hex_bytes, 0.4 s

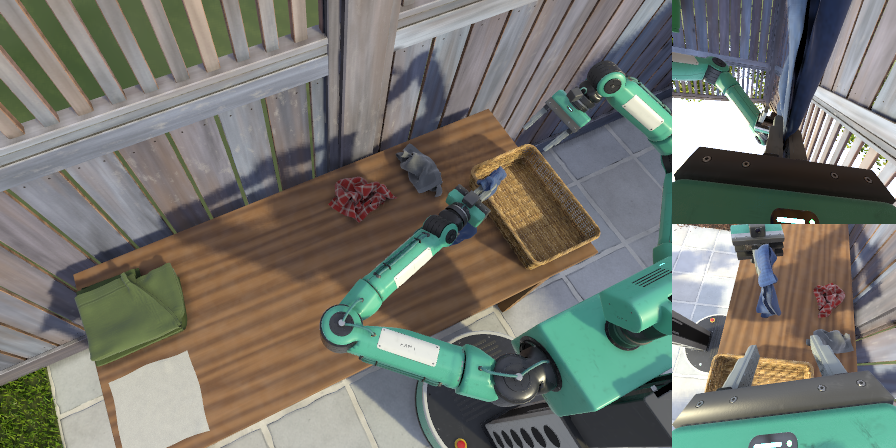R 564 1062 778, -57 77 -29, -62 -18 77, 70. L 437 1131 660, 74 1 67, -67 1 74, 4. Base. Camera 2326, 1 90 43, 100 -1 0

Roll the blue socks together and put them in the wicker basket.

8008008008008008005E180180B7FE7FC801B73FEF800800800
